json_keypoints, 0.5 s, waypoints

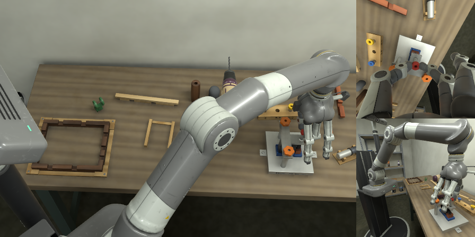R 715 -48 146, -1 -3 -100, -49 -87 3, 14, tips 0 -20 175, 30 94 176, 0 18 177, -30 98 176. Base. Camera -69 -349 1282, 38 43 -82, 74 -67 -1
{"arm": {"points": [716.3, -44.7, 266.1, 723.2, -33.2, 145.6, 706.2, -63.0, 146.7], "thumb": [0.0, -20.0, 174.8], "index": [30.3, 94.1, 176.5], "middle": [0.0, 17.6, 177.0], "ring": [-30.3, 97.7, 175.7]}, "base": [0.0, 0.0, 0.000]}

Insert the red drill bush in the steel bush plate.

{"arm": {"points": [716.1, -45.5, 260.4, 719.5, -40.2, 140.1, 709.6, -57.6, 140.7], "thumb": [0.0, -0.2, 165.8], "index": [30.3, 94.7, 176.2], "middle": [0.0, -14.3, 161.0], "ring": [-30.3, 97.6, 175.8]}}
